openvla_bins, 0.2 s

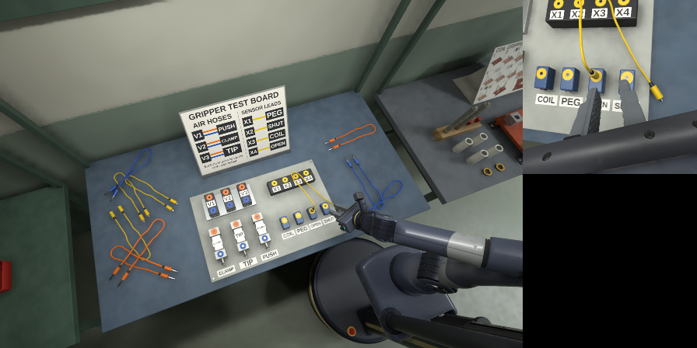R 278 135 971, -39 -11 91, 78 -56 26, 25. Base. Camera 1086, 3 -39 -92

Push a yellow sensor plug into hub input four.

140 124 131 119 132 117 57 128 128 128
